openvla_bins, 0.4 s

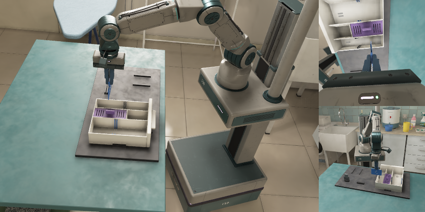R -191 -97 1246, -9 74 67, -100 -8 -5, 5. Camera 943, 9 -74 -67

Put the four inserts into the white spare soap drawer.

144 173 71 128 128 128 0
